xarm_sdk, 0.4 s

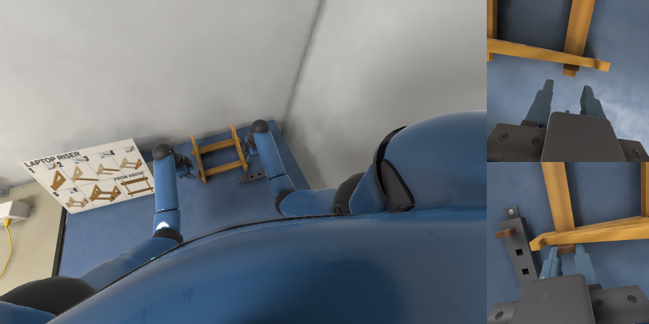R 500 -177 69, 0 22 -98, 100 1 0, 23. L 499 117 74, 0 -22 -98, -100 -1 0, 42. Base. Camera 91 -20 851, 44 -14 -89, -31 -95 0
right.set_servo_cartesian([500.0, -176.9, 68.8, 179.8, -12.7, 90.4])
right.set_gripper_position(206)
left.set_servo_cartesian([498.9, 116.7, 73.9, 179.8, -12.6, -89.2])
left.set_gripper_position(378)
base.move(0.0, 0.0, 0.0)

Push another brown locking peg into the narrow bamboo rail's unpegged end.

right.set_servo_cartesian([500.3, -177.0, 48.4, 179.8, -12.7, 90.4])
right.set_gripper_position(0)
left.set_servo_cartesian([499.0, 116.6, 73.8, 179.8, -12.6, -89.2])
base.move(-0.1, 0.1, 0.0)
